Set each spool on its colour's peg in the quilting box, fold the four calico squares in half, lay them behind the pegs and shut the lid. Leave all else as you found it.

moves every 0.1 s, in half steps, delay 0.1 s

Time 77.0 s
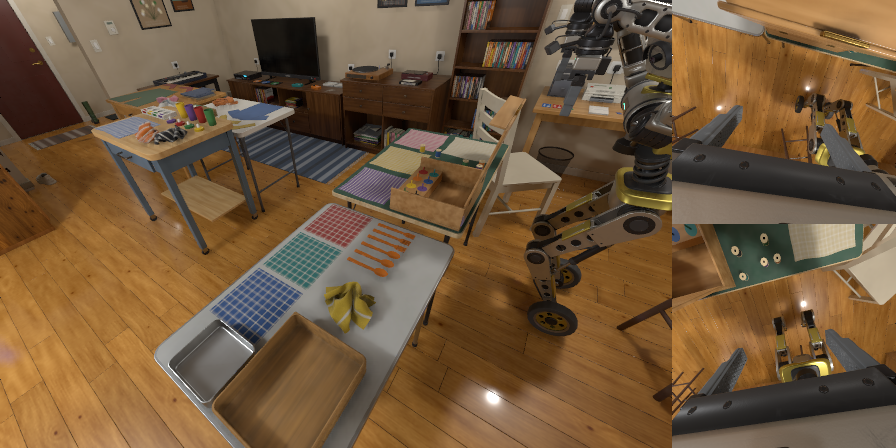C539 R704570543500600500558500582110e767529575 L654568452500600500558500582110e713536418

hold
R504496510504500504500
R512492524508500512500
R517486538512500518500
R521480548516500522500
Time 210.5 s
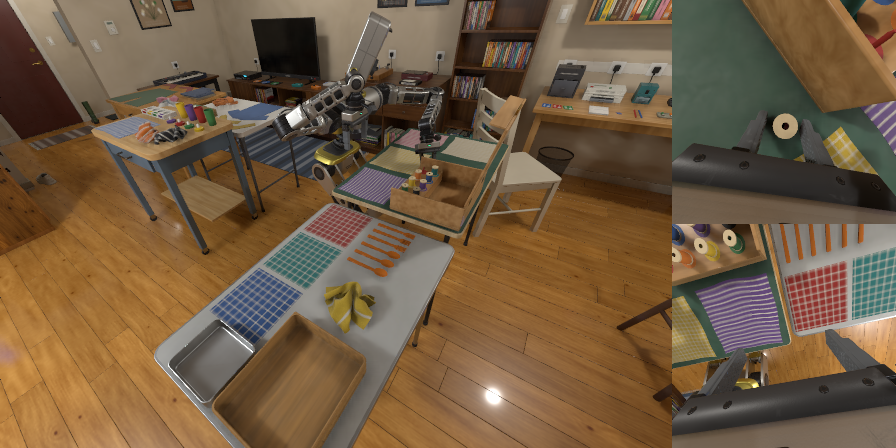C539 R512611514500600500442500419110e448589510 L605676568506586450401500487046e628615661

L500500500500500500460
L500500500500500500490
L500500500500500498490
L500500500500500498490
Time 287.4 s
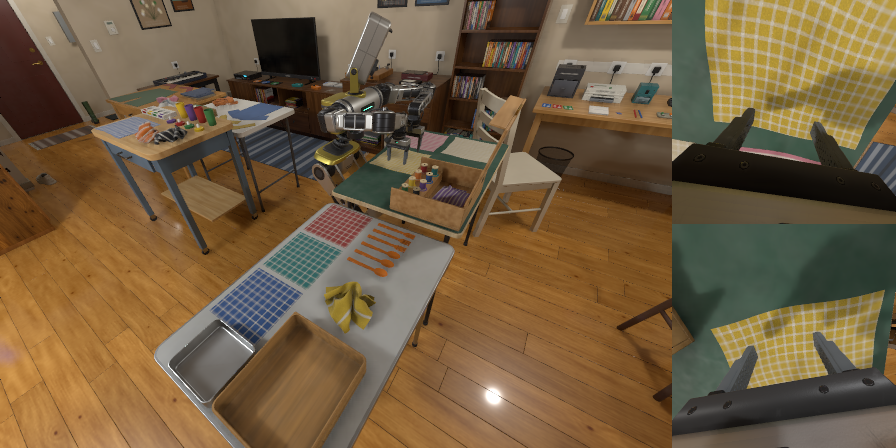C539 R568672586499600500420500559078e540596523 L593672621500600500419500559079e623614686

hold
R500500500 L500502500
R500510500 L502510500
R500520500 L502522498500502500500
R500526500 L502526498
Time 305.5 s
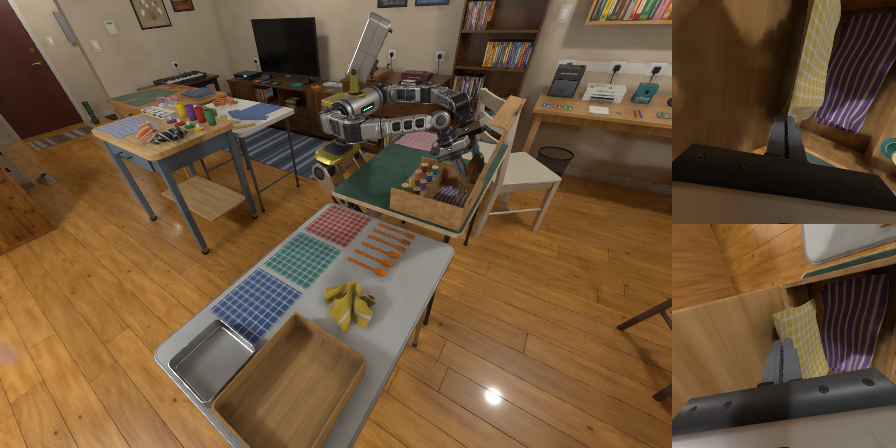C539 R607632474546583468432556548002e512594504 L632632509534582454432555548002e605595605

R510532494 L512534494
R510530494500500498500 L512532494498500498500
R510528494 L512532494
R510528494498500498500 L512532496500500498500
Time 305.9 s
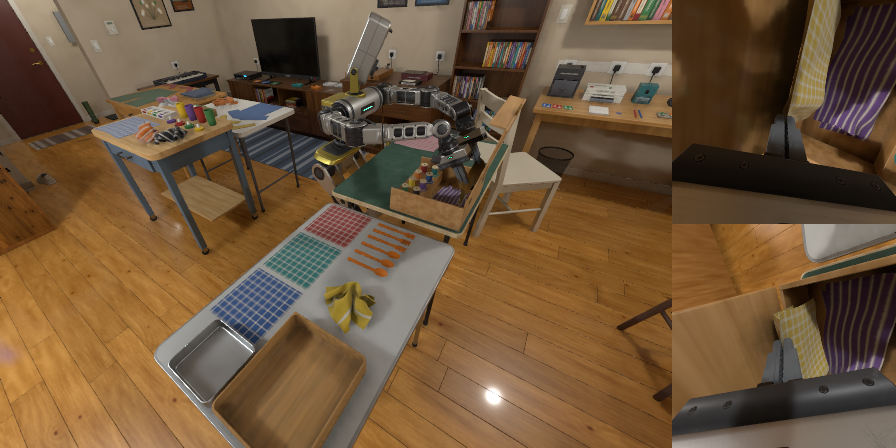C539 R609639473546583468433556548002e513598504 L634638507535581453432556548002e605599604

R508524494 L510528496500500498500
R504516496 L508516498
L504508500
hold
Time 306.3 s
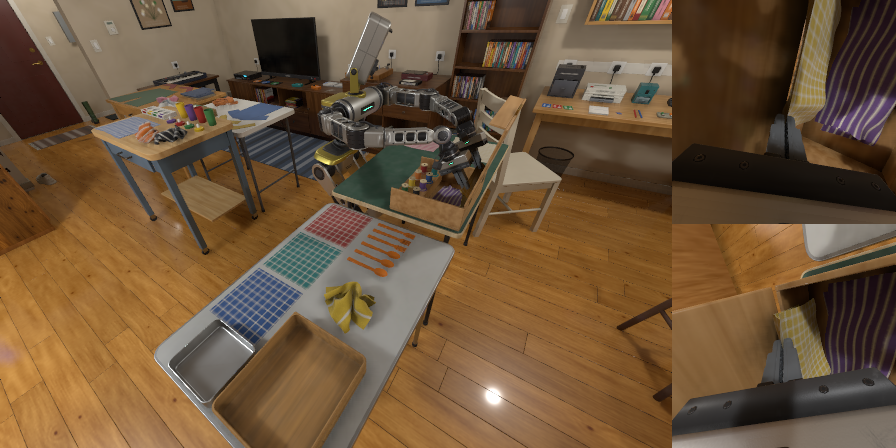C539 R611643472547582467433557547002e514600504 L636643507535581453433557548002e604602603

hold
hold
hold
hold
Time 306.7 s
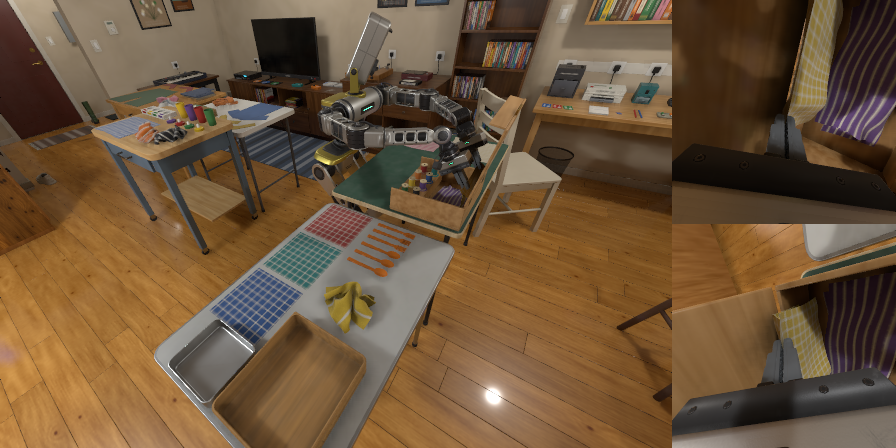C539 R611643472547582467433557547002e514600504 L636643507535581453433557548002e604602603

hold
hold
hold
hold
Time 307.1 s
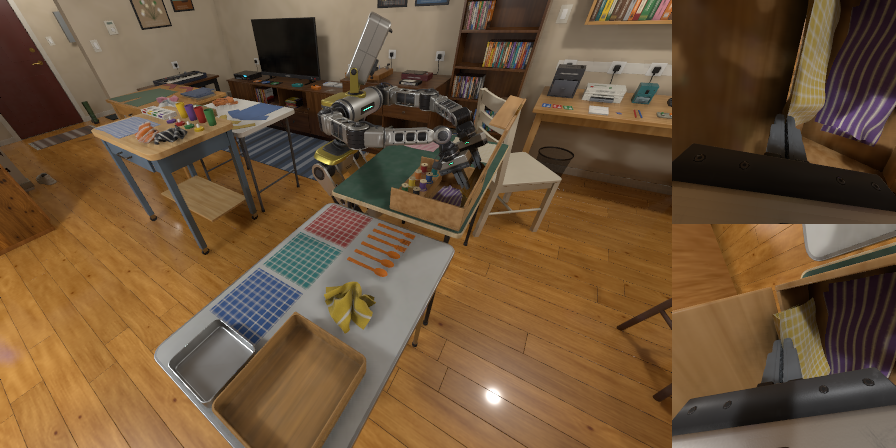C539 R611643472547582467433557547002e514600504 L636643507535581453433557548002e604602603

hold
hold
hold
R498506502 L500508502
R498514504 L496516502
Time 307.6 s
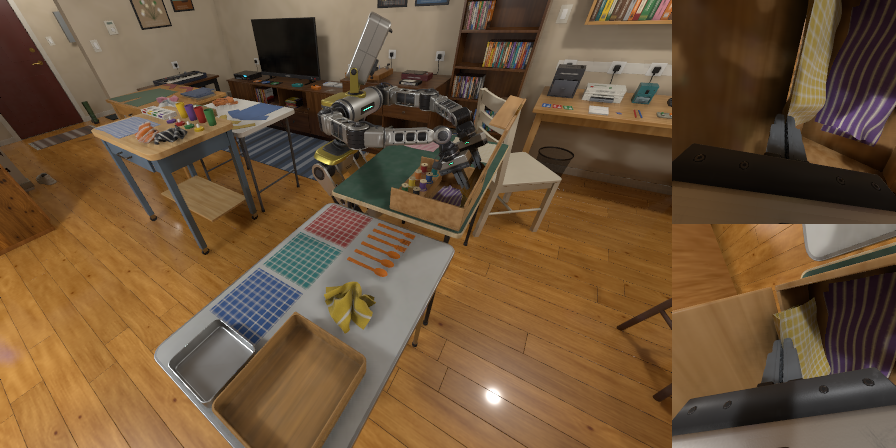C539 R611643472547582467433557547002e514600504 L636643507535581453433557548002e604602603

R494518508502500502500 L492520504
R488516510 L488518508502500502500
R486514512502500504500 L486516510502500504500e510498510
R486514512502500504500 L484514512504500504500
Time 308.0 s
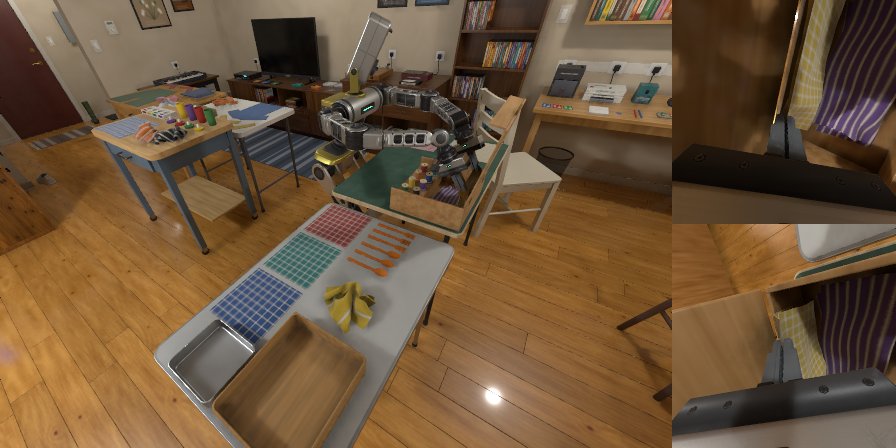C539 R609646473546583468433556548002e513601503 L634647508535582454432556548002e605604604

R486514512504500504500 L484512512504500504500
R486514510 L486514510502500504500
R496514504 L496516502
R506516496 L506516496500500500500
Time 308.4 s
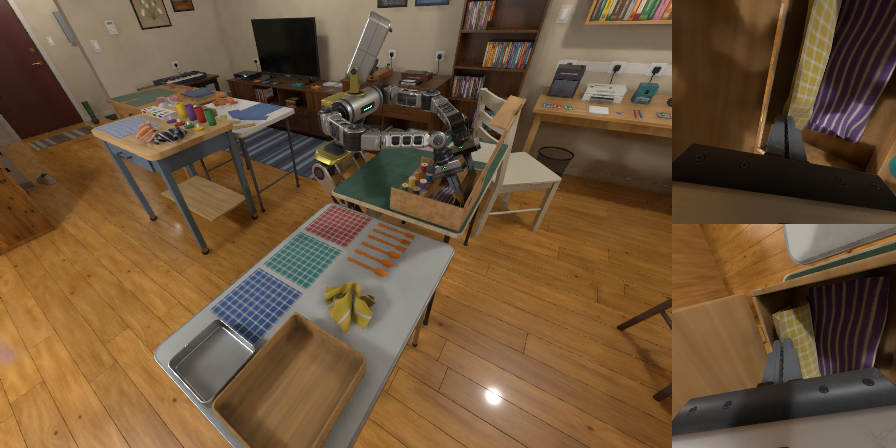C539 R606649476544584469431554549002e511602502 L631650510532583455431553549002e607604606

R512516490 L510516490
R514514490498500498500 L514514490498500498500
R514514490 L514514490
R512514490498500498500 L514514492498500498500
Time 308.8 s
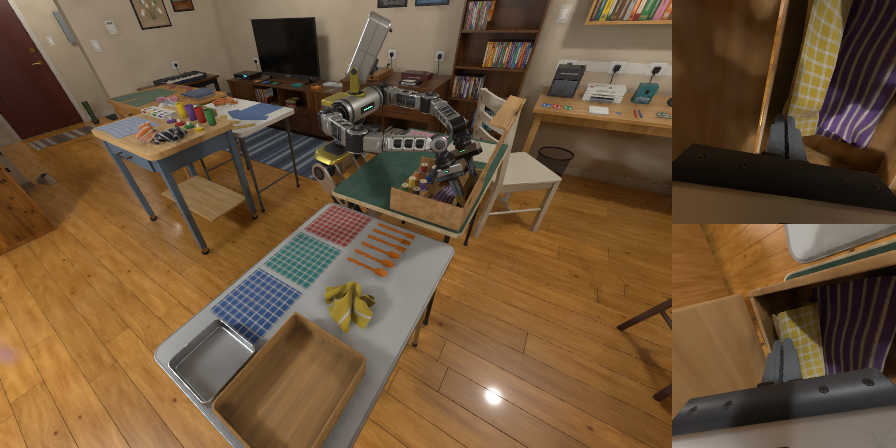C539 R609653474545584469432555549002e513603503 L633653508533583455431554548002e606606605

R508514494 L506514494
R500514500500500502500 L500514500502500502500
R492514506504500504500 L492514506504500504500
R486514510506500506500 L486512510504500506500
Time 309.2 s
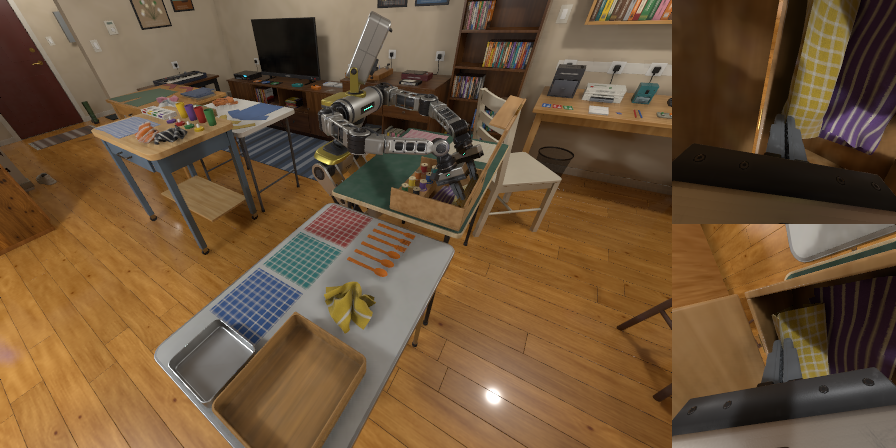C539 R610656473544584469431554549002e515605504 L634656507533583455431553549002e604608603

R484514512506500508500 L484512512506500508500
R482514512506500510500 L484514512506500508500
R484514512506500508500 L484516512506500508500
R484514512506500508500 L484514512506500508500
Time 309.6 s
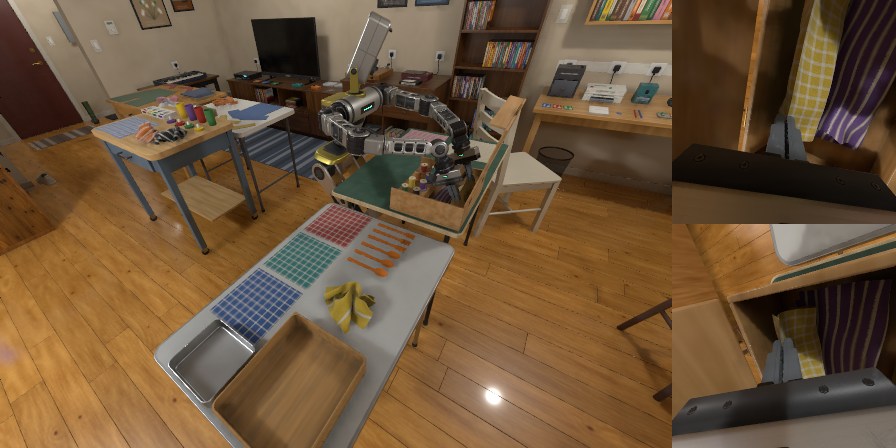C539 R606659475539588472428548551002e514606504 L631659510528586458428548551002e605609604

R484512512506500508500 L484512512506500508500
R484512512506500508500 L486512510506500508500
R486512510506500508500 L488512510506500508500
R488512508504500508500 L488512508506500506500
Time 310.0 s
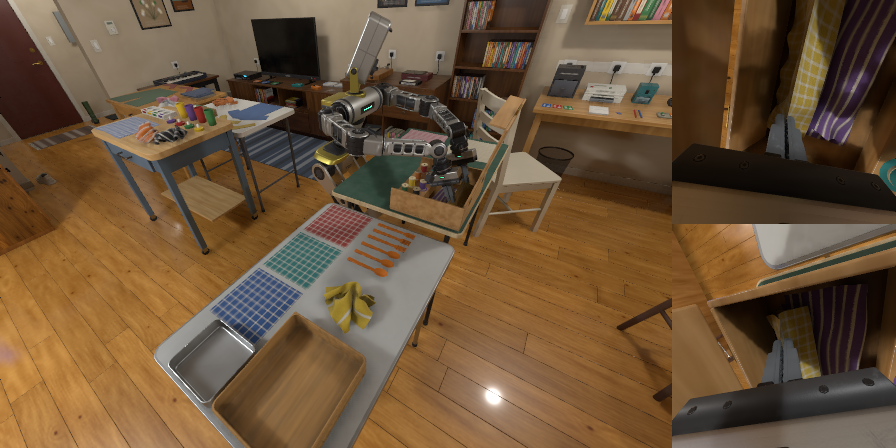C539 R603661478534591476426542553002e513606503 L628662512523590462426541553002e605610604

R490510508504500508500 L488512508506500506500
R490510508506500506500 L488512508506500508500
R490510508506500506500 L490510508506500508500
R490512508506500508500 L490510508506500506500
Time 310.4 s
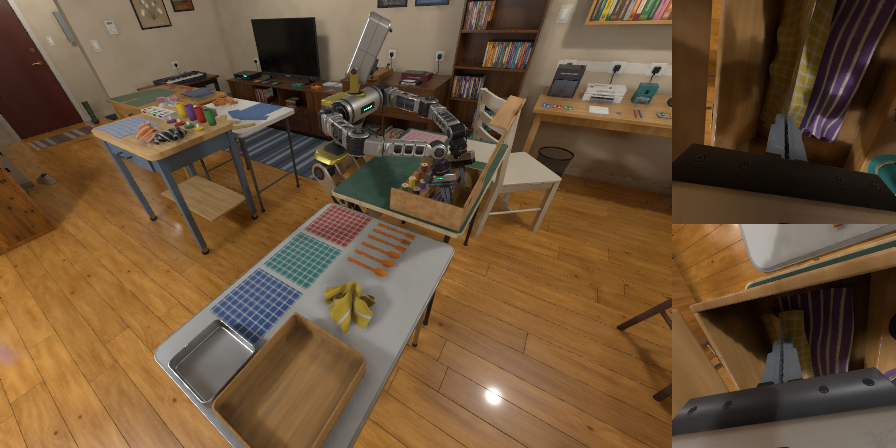C539 R601664480529593480424536554002e514606503 L625664514518592466424535554002e605611604

R490512508506500508500 L488510508506500506500
R488510508504500508500 L488510508506500508500
R488510506504500508500 L490510508506500508500
R490510508506500508500 L490510508506500506500
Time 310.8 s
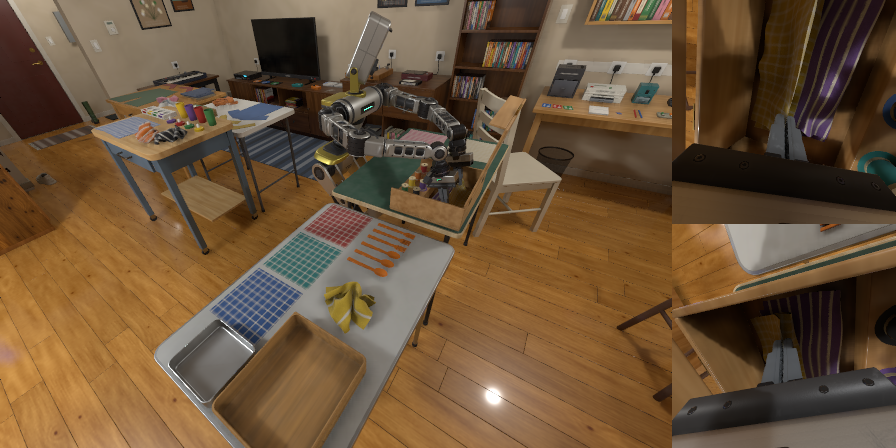C539 R598666481524596483422529555002e514607504 L623666515513595470422528556002e604612603

R490512508506500506500 L490510508506498506500
R490510508506500506500 L490510508506498506500
R490510506504500506500 L490510506504500506500
R492508506504500506500 L490508506504500506500
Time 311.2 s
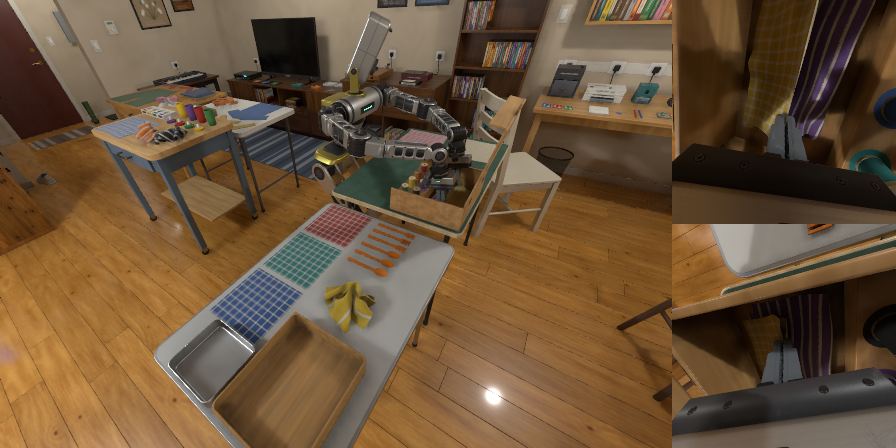C539 R596668483519597487421523556002e515608504 L621668517509596474420523556002e603613602

hold
L498502502
hold
hold
hold
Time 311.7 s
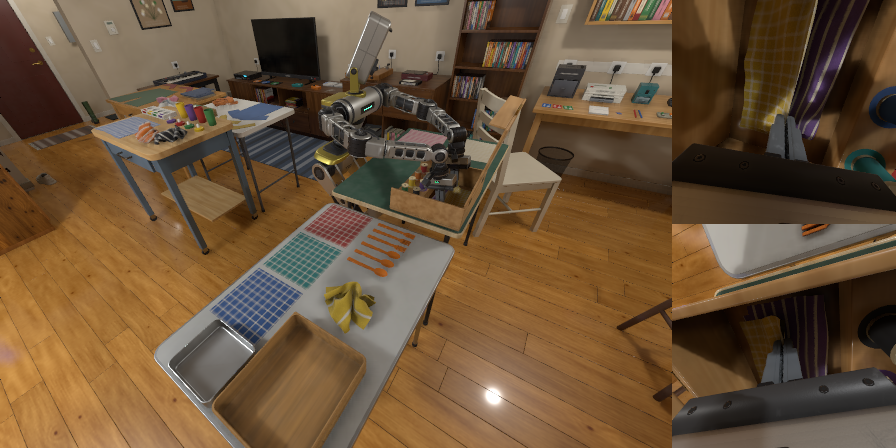C539 R595669483517598488420521557002e516608504 L620669518507597475420520556002e602613602

R494500504500500502500 L496500502502500502500
R490498508502500504500 L492498506
R488498508504500504500 L488498508502500504500
R490498508504500504500 L490498508502500504500
R492500504 L492500506
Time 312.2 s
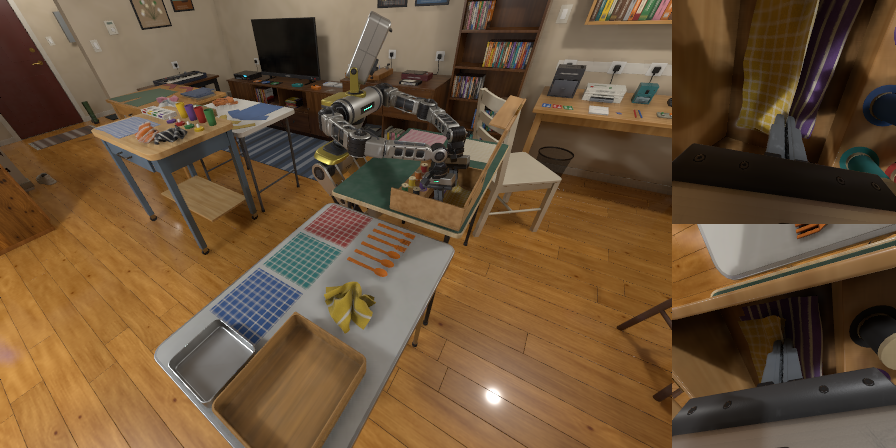C539 R594669485515598489420519557002e515608504 L618669519505597476420518557002e603613603

hold
hold
hold
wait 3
R500500500500500500520 L500500500500500500520
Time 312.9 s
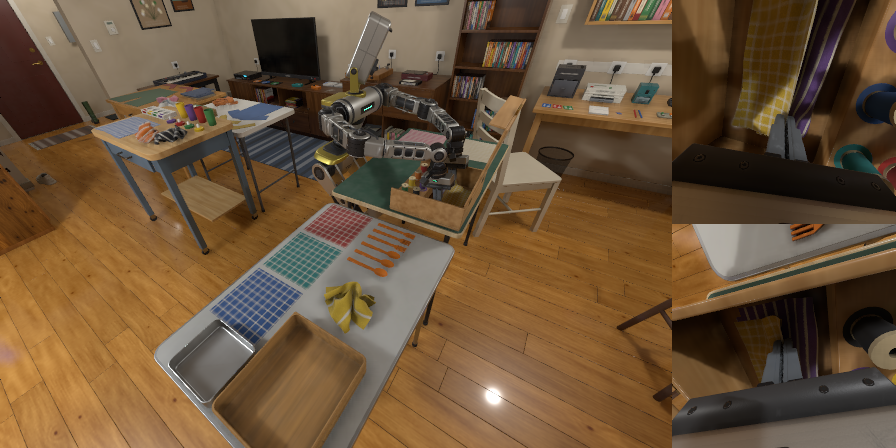C539 R593669485514599490420517557002e514608504 L617669519504597477419517557002e604613603

hold
hold
hold
hold
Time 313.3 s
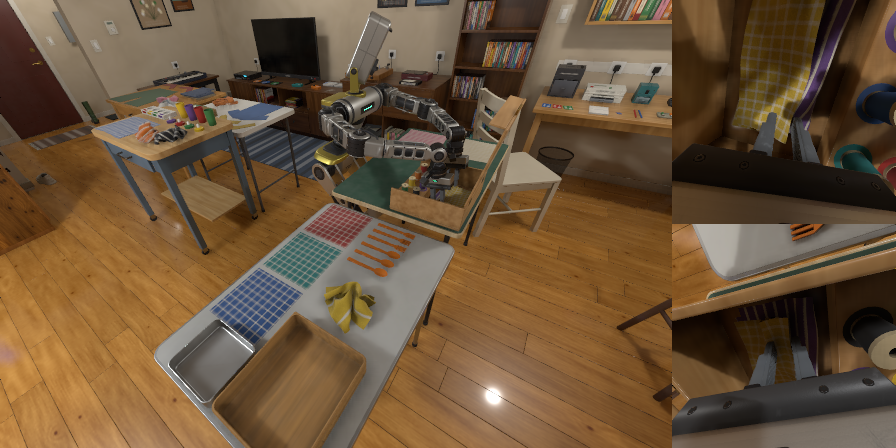C539 R593669485514599490420517557022e514608504 L617669519504597477419517557022e604613603

hold
R500494502 L500494500
R496484504 L496484502e506484504
R494474504 L494474504
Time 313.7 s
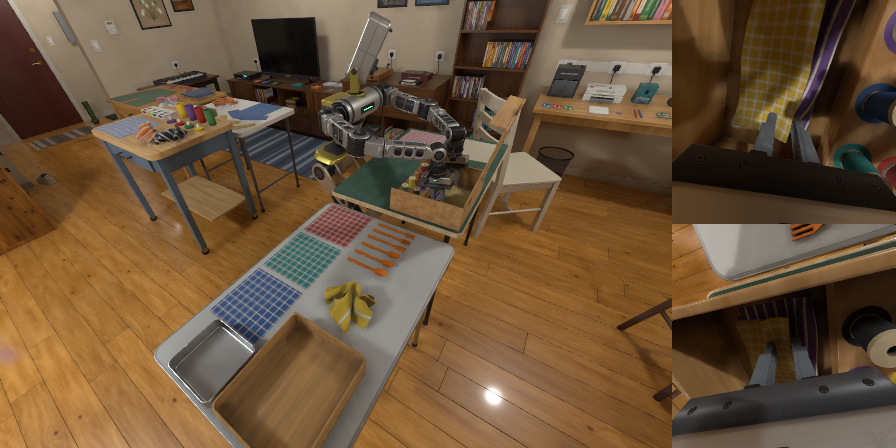C539 R593668485514599490420517557022e514607504 L617668519504597477419517557022e604613603

R494470504 L494470504
R498462502 L498462502502500498500
R502450498498500498500e500472500 L502450500
R504440498e502468502 L506438500502500496500
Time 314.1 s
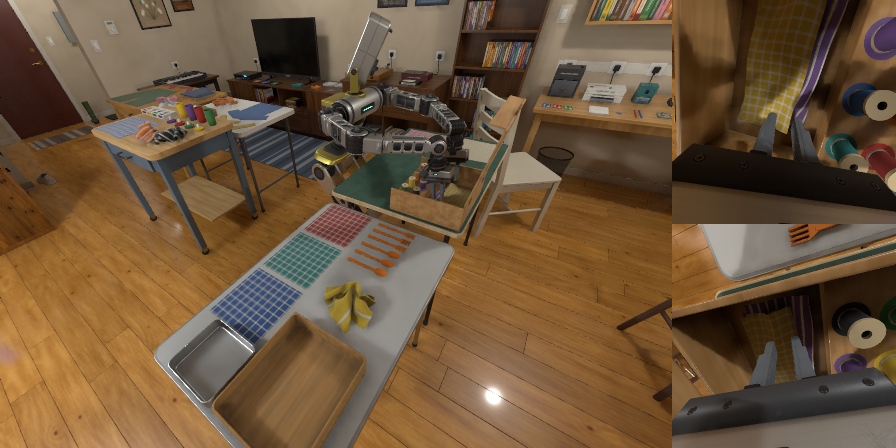C539 R592661486514598490420517557022e513605503 L616661520505597478420518557022e605609604

R506434500498500498500e504466504 L510434504502498492500
R512432504 L514432510502498490500
R514430506498500498500 L522432518500498488500
R514438508 L524438522498498488500
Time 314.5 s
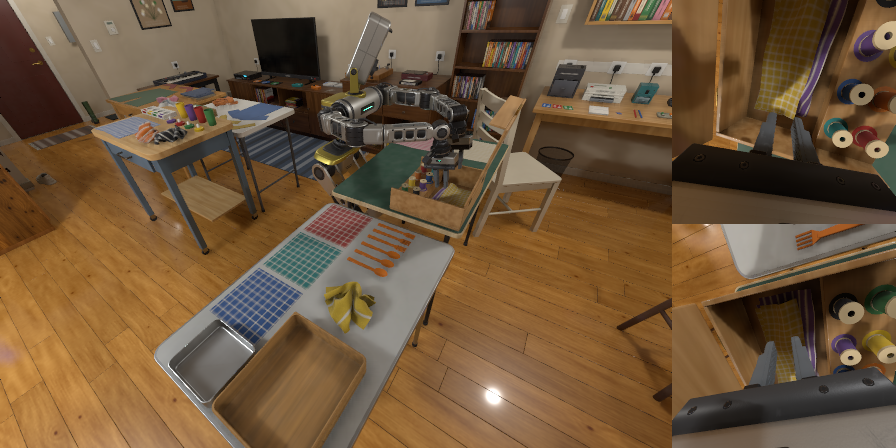C539 R594646486516598489420520557022e513598504 L619647522511597479420521556022e605601604

R512450508 L520450520500500490500
R508468504 L512468512500500494500
L506488504
R500498500500500498500
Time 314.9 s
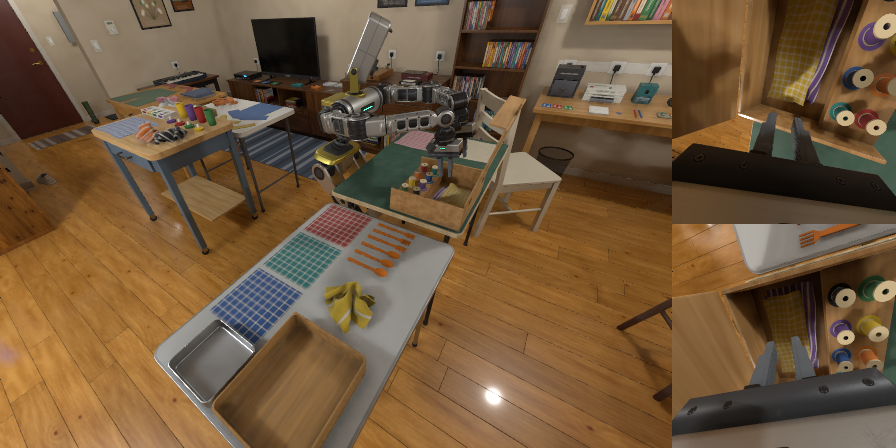C539 R596637487516598488420520557022e516593506 L622638525517596478421527556022e608596608

hold
hold
L500500500
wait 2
R492500510500500502540 L496500518502500500540
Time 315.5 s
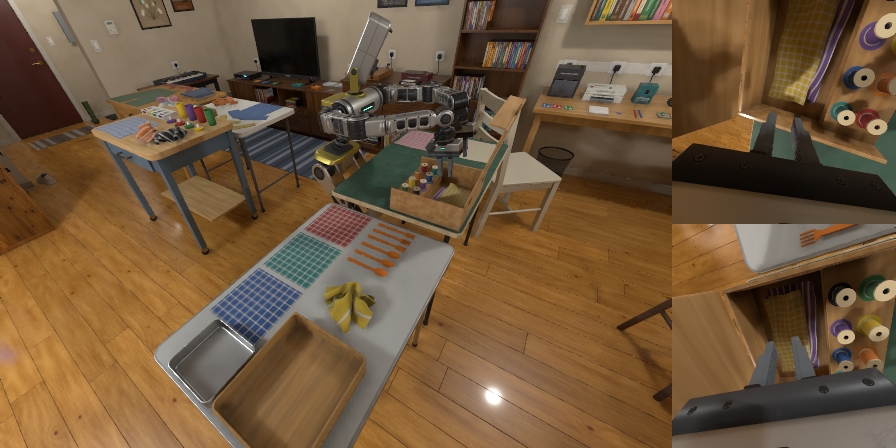C539 R596637488517598488420521557022e516593506 L623638525517596478421527556022e608596608

R482500524502500504540 L489502540504500502540
R473500538502500504540 L485502564506500504540e541494553
R467500547504500504521 L481504578508500506520e545496565
R459500555504500506500 L479506592510500508500e545498571
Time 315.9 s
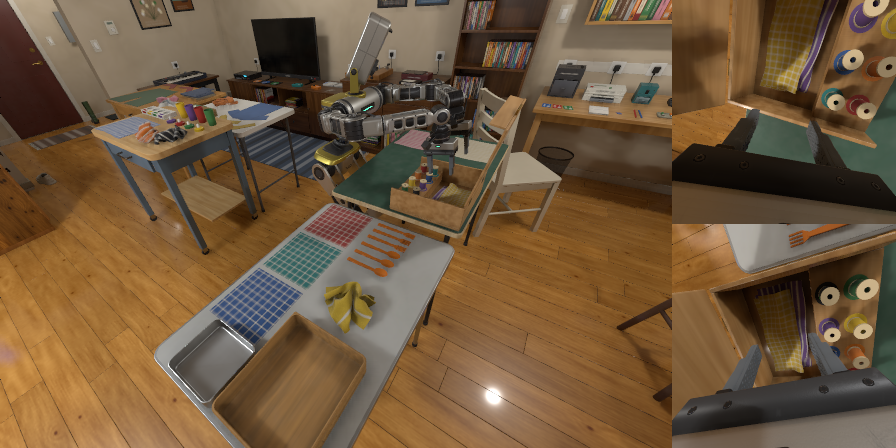C539 R591637493515598489420519557078e513593504 L620638535516597481421524556078e613595615

R457500559504500506500 L476508598510500510500
R459502563504500508500 L476508602510500510500
R459502563506502508500 L478510604510500510500
R463504561506502506500 L482514604510500508500
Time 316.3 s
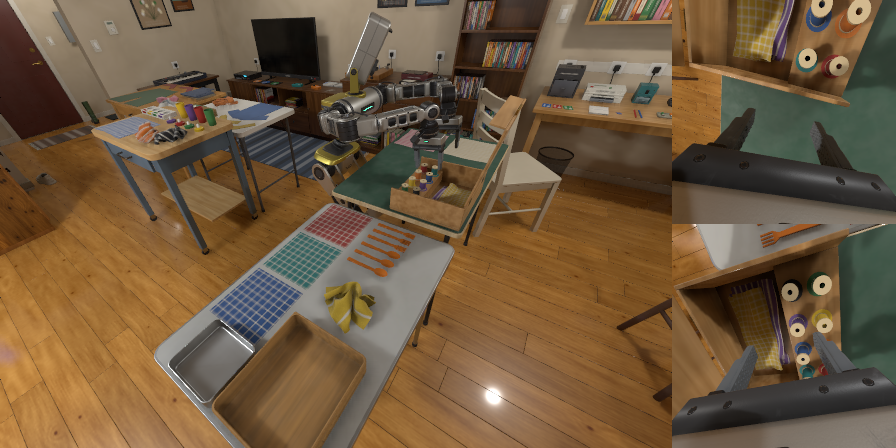C539 R583638506510599492419513557078e506592502 L615639555510599487420516558078e622596630

R465506557504500506500 L486516604510500506500
R469506556504500506500 L492520602508500506500e519508586
R473506554504500504500 L498526602506500506500
R475508552504500504500 L500528600506500504500
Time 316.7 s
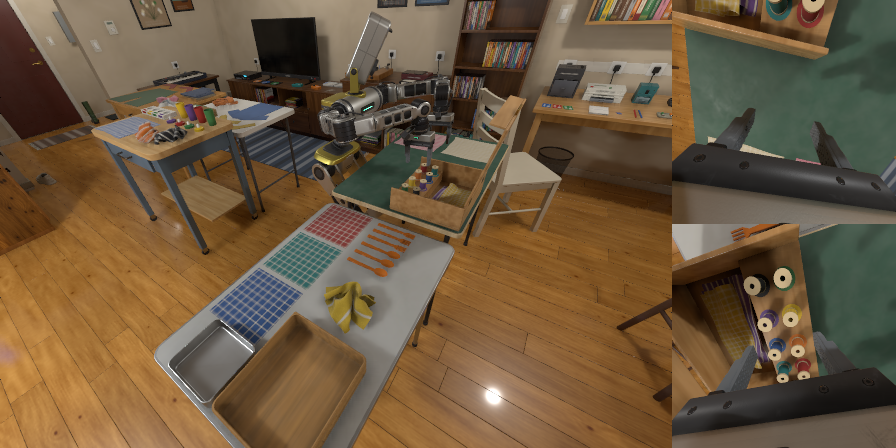C539 R575639518506600495419508558078e503592501 L613643577506600492419509558078e627598648

R477510552504500504500 L500530600506500504500
R477510554504500504500 L502528598
R477508554502500504500 L502528600504500504500
R477508554502500504500e506492504 L502528600506500504500
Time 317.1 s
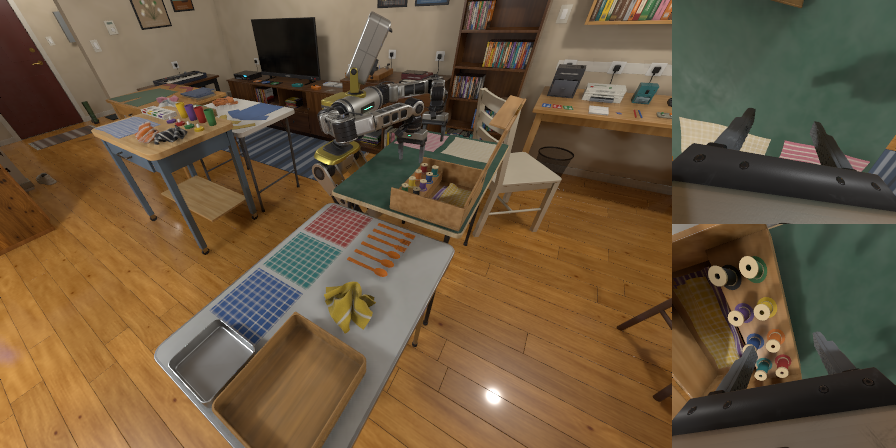C539 R570641530504600497419505558078e503592501 L614649598504600495419506558078e628602668

R477510554504498504500 L502530598506500504500
R479510552504498504500 L503530596506500504500
R481510548504500504500 L503528594
R483510544 L501530582504500502500
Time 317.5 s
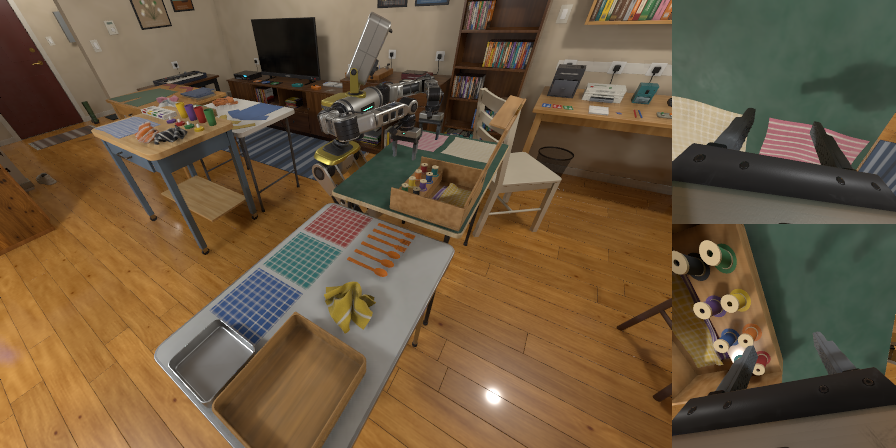C539 R566642541501600499419502558078e504591502 L614655619501600498419502558078e622606689

R483512540502500502500 L499532568504500502500
R485514538502500502500 L497534554
R487516538 L495536544
R487518536 L493540538
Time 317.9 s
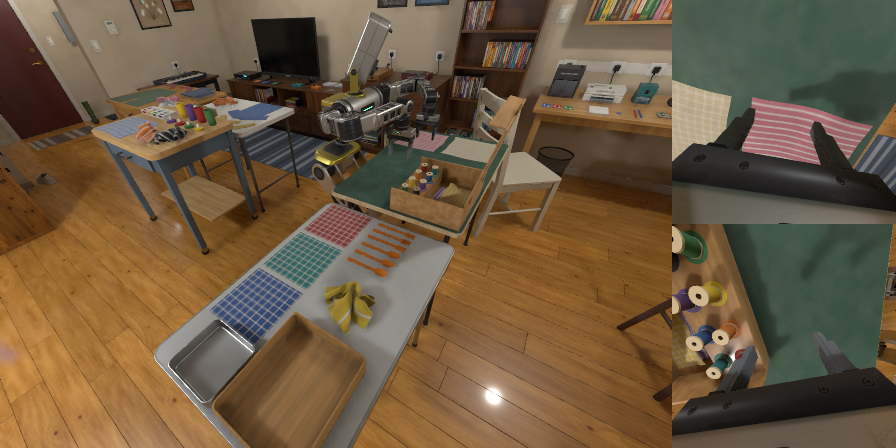C539 R562645549500600500419500558078e507591503 L614662633500600500419500558078e613608704

R489520534 L493542534
R492518530 L496540530
R494514524 L496532524
R494508514 L496518514
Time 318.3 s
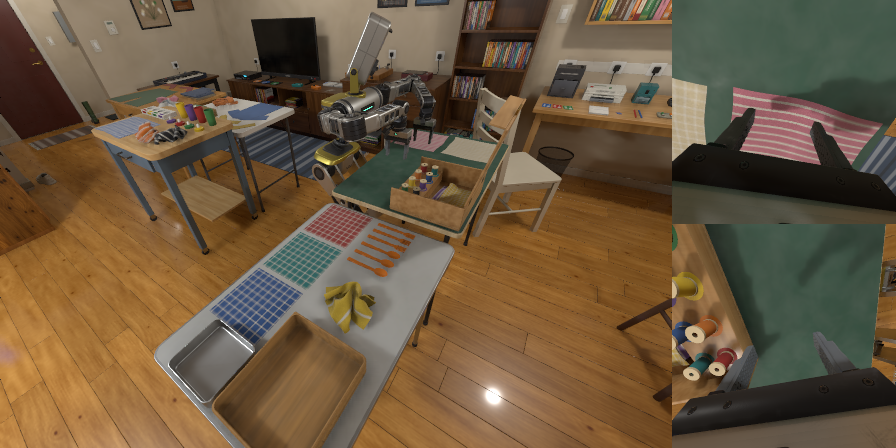C539 R560649556500600500419500558078e510592504 L612671640500600500419500558078e607609711

R498504504
hold
L502500500
L502502500
L500510500
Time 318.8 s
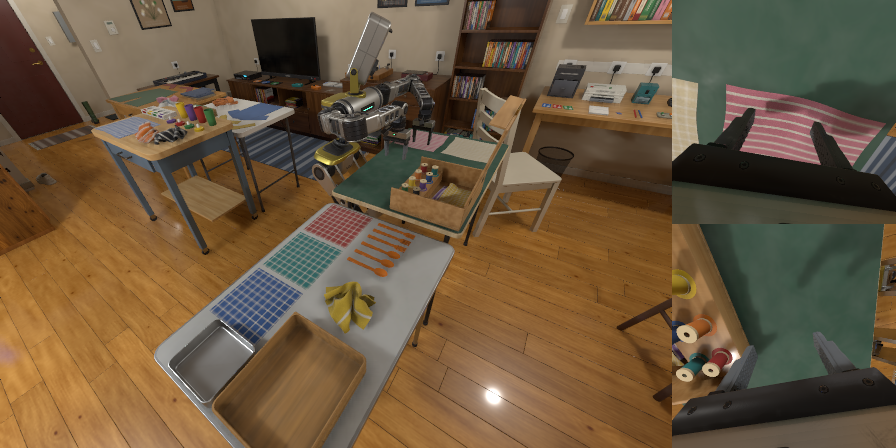C539 R560650557500600500419500558078e511593504 L612672641500600500419500558078e606609712

L500518500
L500522500
L500522500
L500514500
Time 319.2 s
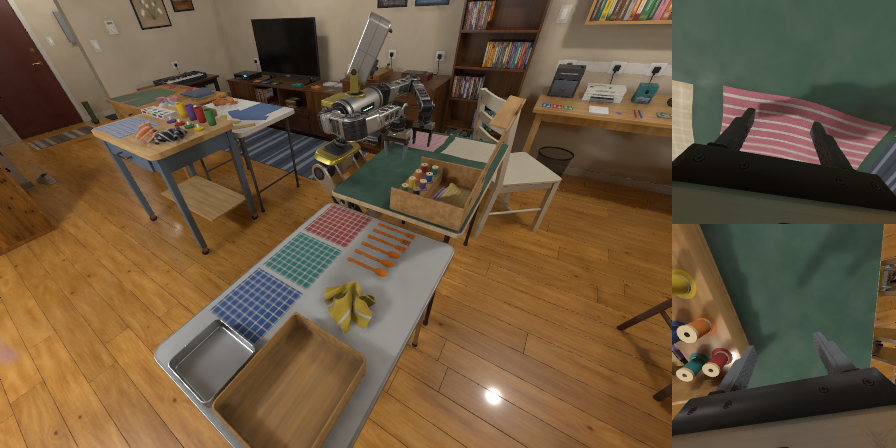C539 R560650557500600500419500558078e511593504 L612676641500600500419500558078e606609712

hold
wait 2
L500502500
hold
L500504500
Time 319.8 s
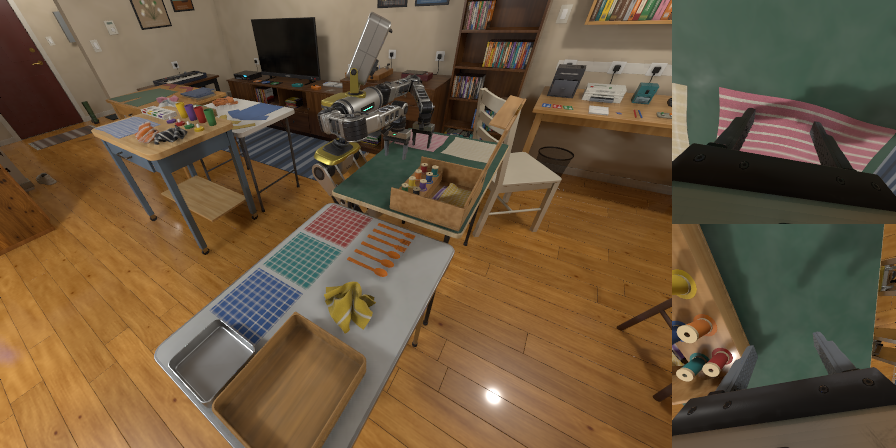C539 R560650557500600500419500558078e511593504 L612678641500600500419500558078e607609712

L500504500
L500504500
L500504500
hold
L498504500
L496504496
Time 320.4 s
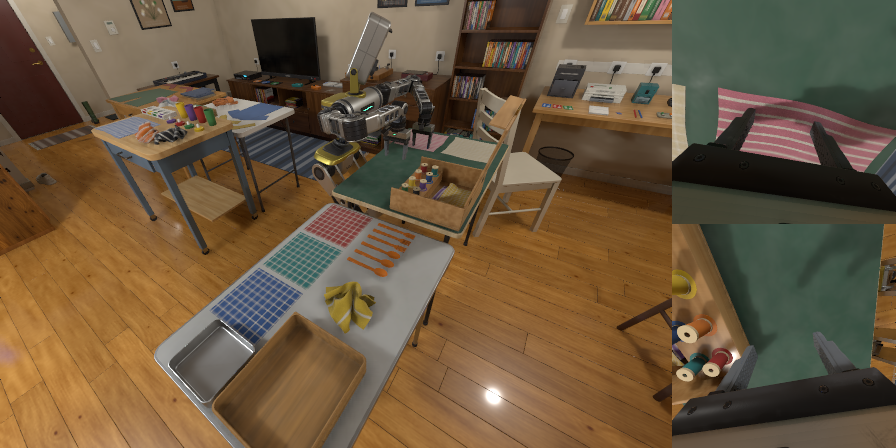C539 R560650557500600500419500558078e511593504 L612678641500600500419500558078e607609712

L492504490
L488504482
L486504478
L482504474
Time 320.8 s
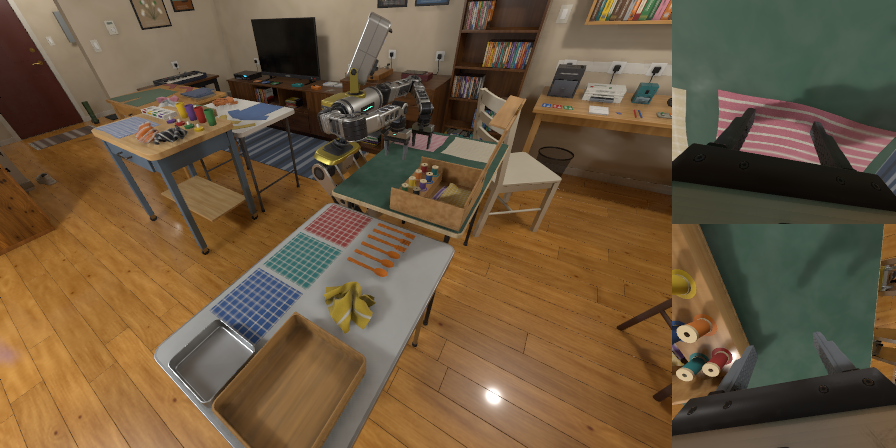C539 R560650557500600500419500558078e511593504 L611678640500600500419500558078e608610710

L480504470
L479504464
L477504460
L475504458
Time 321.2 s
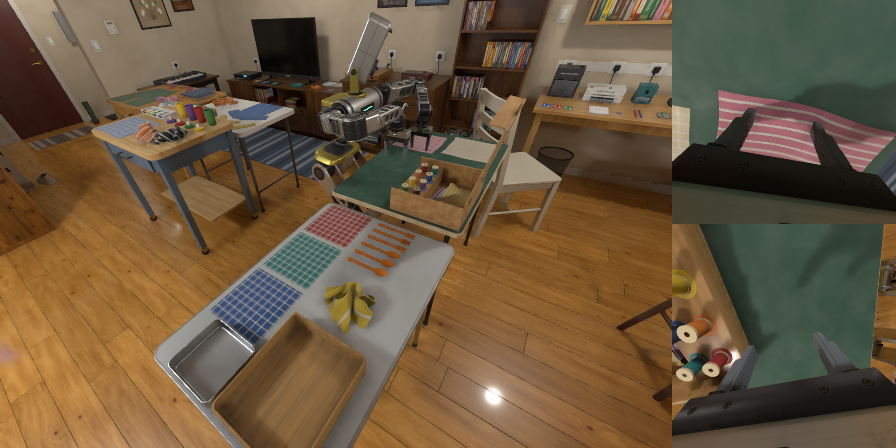C539 R560650557500600500419500558078e511593504 L608678635500600501419500558078e613612705

L473504458
L473504458
L473504458
L471504458
